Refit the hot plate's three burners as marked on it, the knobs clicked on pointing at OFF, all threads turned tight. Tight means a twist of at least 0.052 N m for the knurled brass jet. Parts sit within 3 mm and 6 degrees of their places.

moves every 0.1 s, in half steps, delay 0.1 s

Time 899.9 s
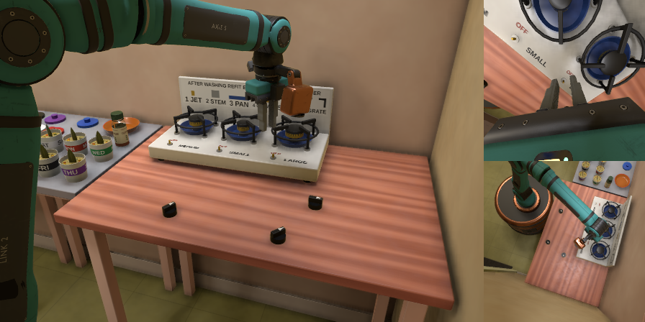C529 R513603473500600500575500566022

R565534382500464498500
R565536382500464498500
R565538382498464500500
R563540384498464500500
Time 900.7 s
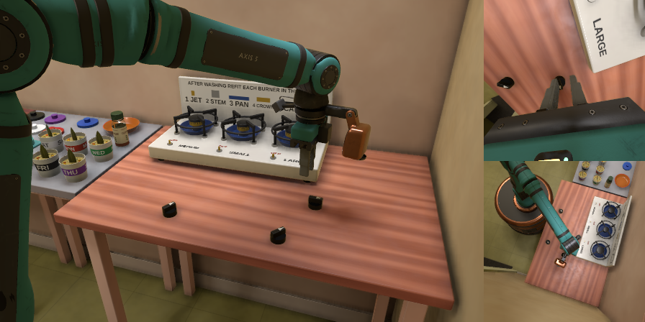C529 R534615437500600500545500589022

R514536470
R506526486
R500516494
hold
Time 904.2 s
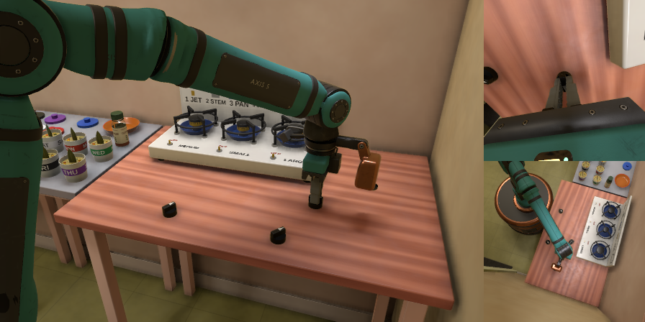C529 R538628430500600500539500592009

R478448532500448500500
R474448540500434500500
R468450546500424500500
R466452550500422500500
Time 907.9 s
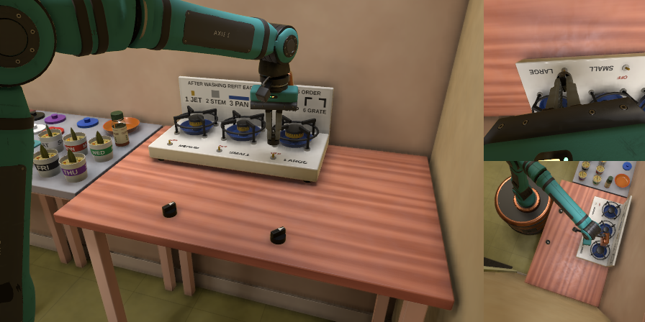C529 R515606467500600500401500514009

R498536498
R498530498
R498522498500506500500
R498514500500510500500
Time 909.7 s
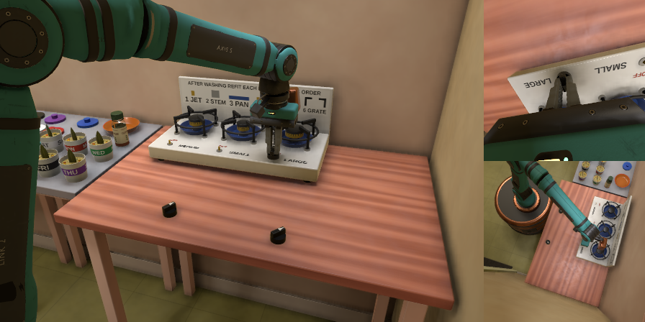C529 R515616467500600500405500531009

R498536498
R498536498498500500500
R500526500
R500514500
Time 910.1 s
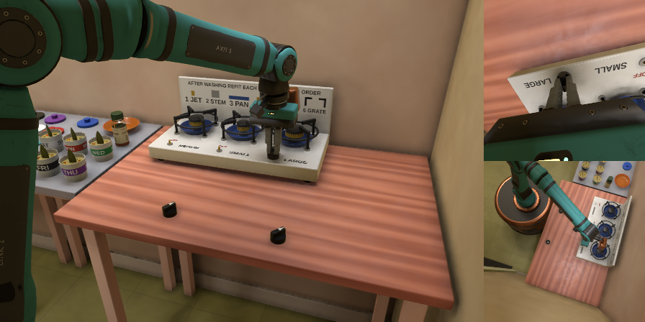C529 R515616467501600501405500531009

R498504500
R498498498
R498496498
hold
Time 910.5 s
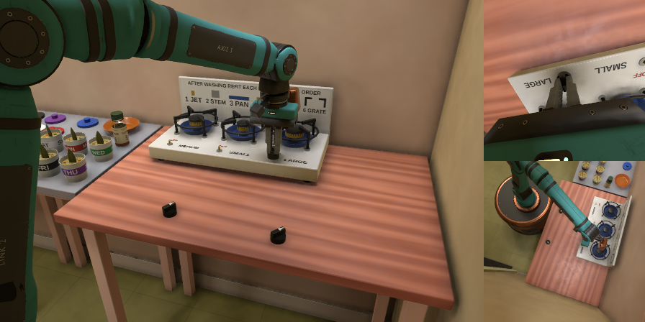C529 R515616467500600500405500531009

hold
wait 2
R498490498
R500482500
R500478500
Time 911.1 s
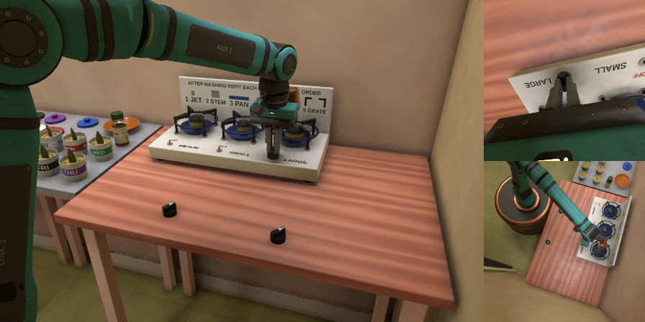C529 R515615467500600500405500531009

R500478500
R498484498
R498490498
R498498498
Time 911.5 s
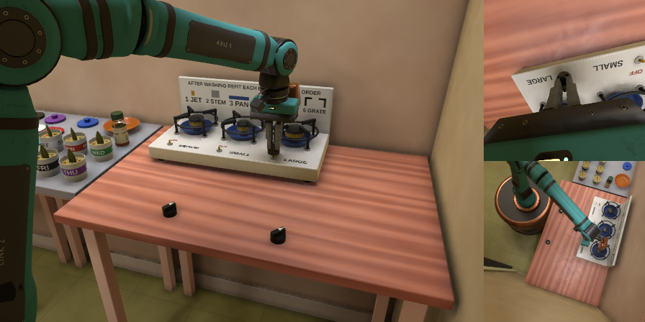C529 R515613467500600500405500531009

R498504500
R498508500
R498508498
R498508498
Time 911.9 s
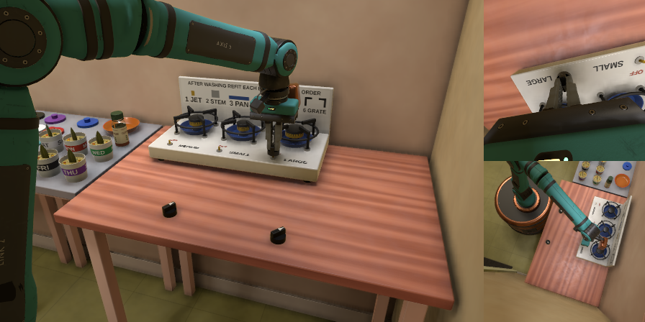C529 R515613467500600500405500531009

R498508498
R498510500
R500510500
R500508500
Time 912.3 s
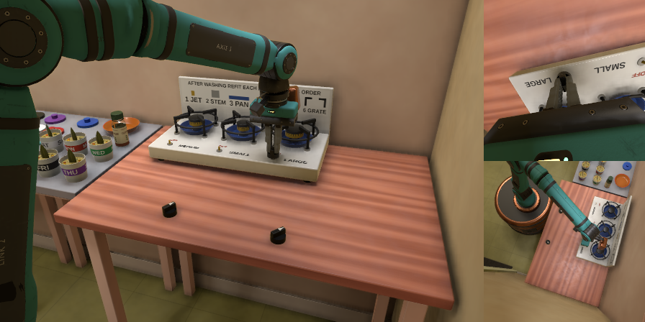C529 R515615467500600500405500531009

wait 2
R498510498
R498520498
R498530498
R498538498
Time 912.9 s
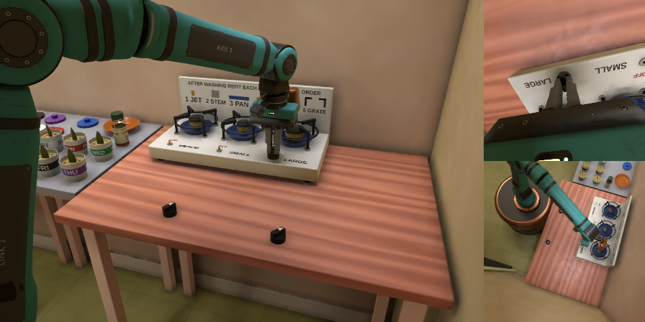C529 R515616467500600500405500531009

R498544498
hold
R500530498
R500516498
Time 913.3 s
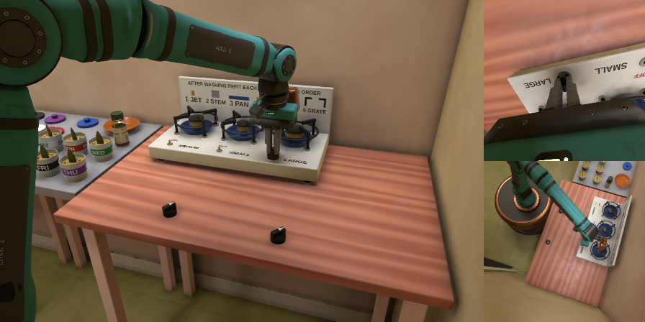C529 R515616467501600500405501531009

R500504498
R500496498
hold
R500494498
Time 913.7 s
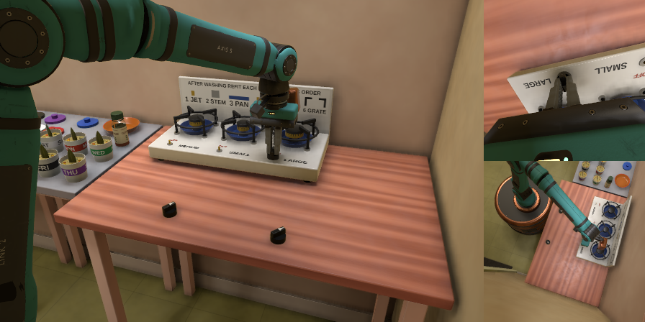C529 R515616467500600500405500531009

hold
hold
R500494498500500500514
hold
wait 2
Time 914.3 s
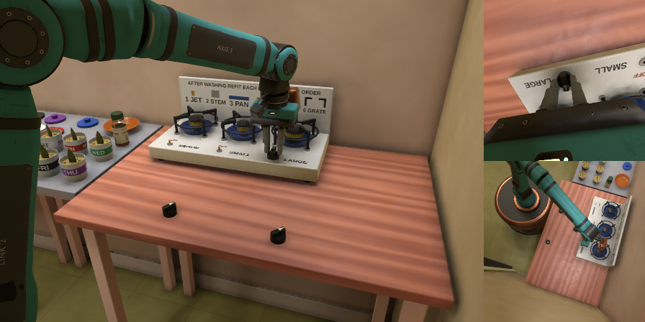C529 R515616466500600500405500531023

R498496500
R498486500
R498476496502502500500
R498468476502506500500
R496468452500512500500
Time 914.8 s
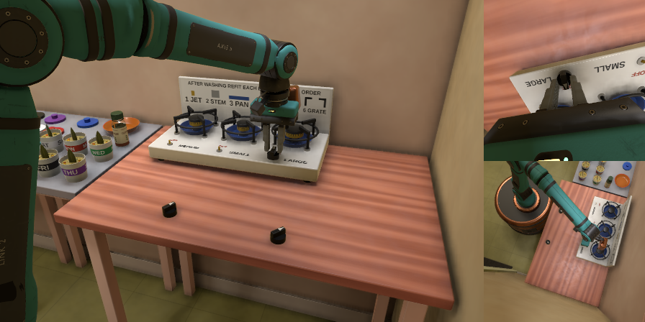C529 R515614466500600500405500531023

R496476420500522500500
R495486396500532500500
R495496380500540500500
R495504372500542500500
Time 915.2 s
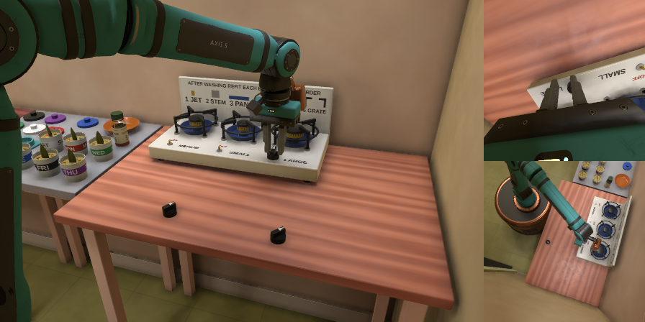C529 R515611455500600500409500542023

R495508370498544500500
R495512368498542500500
R495514368498544498500
R495514368500542498500
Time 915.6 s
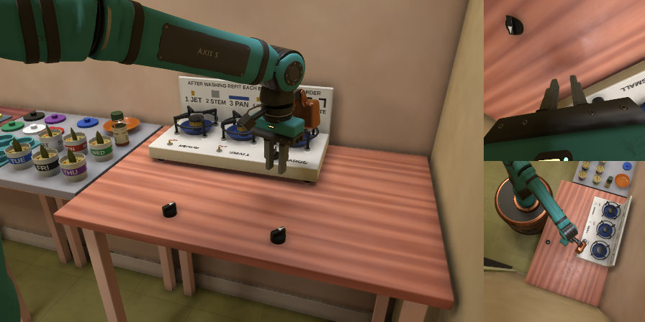C529 R515612434500600500422499562023

R495516370500544498500
R495520372500542500500
R495524382498540500500
R495530396498534500500
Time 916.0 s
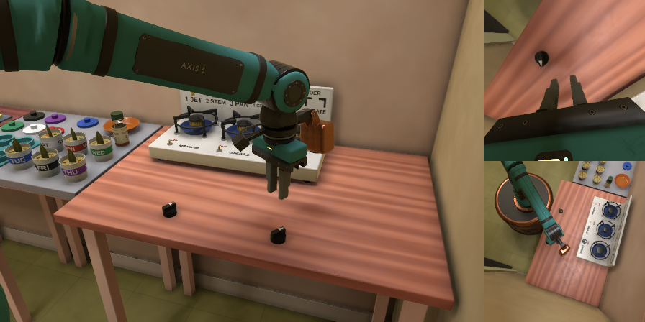C529 R514615414500600501439499579023

R496532424498524500500
R496536450
R496530474
R498522488
